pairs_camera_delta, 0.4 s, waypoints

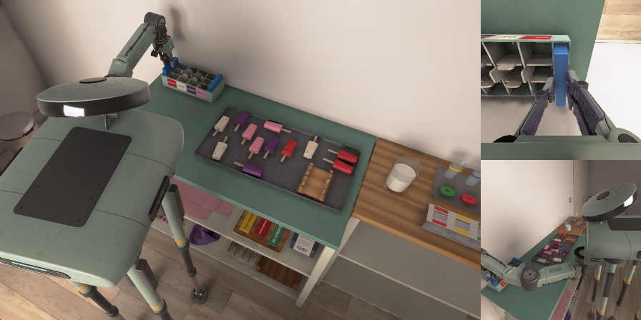R -347 -478 1654, 7 45 89, -90 -36 25, 21. Base. Camera 1124, 2 -61 -79

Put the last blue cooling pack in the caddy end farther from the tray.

position x=-1 y=+5 z=+6 rotation rx=+0.1 ry=+0.1 rz=+0.0 grip=-8 | base forward=+0 left=+0 turn_left=+0.0
